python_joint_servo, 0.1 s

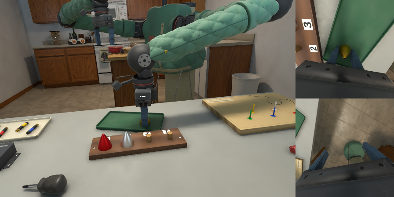R joints 100 21 -83 109 -78 97 -91, 634 98 1062, 0 0 -100, 0 -100 0, 110. L joints 108 64 -122 99 95 -72 -14, 766 495 818, 0 -1 -100, -71 -70 0, 36. Torso joints 565. Camera 1148 907 1102, -66 -67 -35, -70 71 -5
right.servo_j([1.749, 0.364, -1.452, 1.899, -1.361, 1.686, -1.584])
right.gripper.move(0.110)
left.servo_j([1.885, 1.113, -2.137, 1.723, 1.665, -1.262, -0.239])
left.gripper.move(0.036)
torso.move(0.565)

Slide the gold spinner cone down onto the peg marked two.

left.servo_j([1.886, 1.114, -2.135, 1.722, 1.667, -1.266, -0.240])
left.gripper.move(0.035)
